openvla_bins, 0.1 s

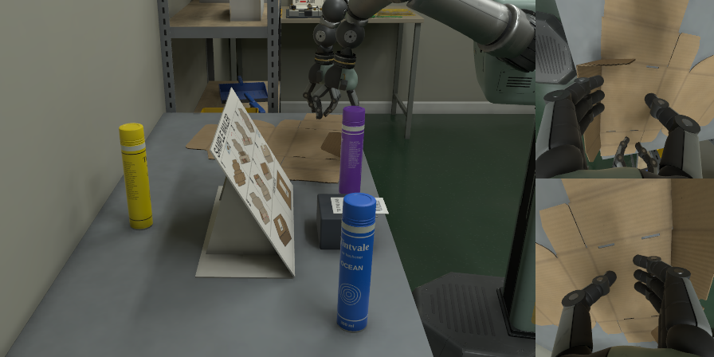R 170 -224 1834, -2 91 42, 94 16 -29, 25, tips 0 -21 145, 23 21 147, 0 21 146, -23 21 147. L 186 -177 1633, -15 90 42, -98 -19 6, 59, tips 0 39 145, 23 -38 147, 0 -38 147, -23 -38 146. Base. Camera 624, -1 -91 -40

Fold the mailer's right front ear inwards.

141 117 136 129 122 129 51 128 128 128 128 128 128 128 128 128 128 128 128 114 130 141 127 130 121 121 128 128 128 128 128 128 128 128 128 128 128 128 128 128 128
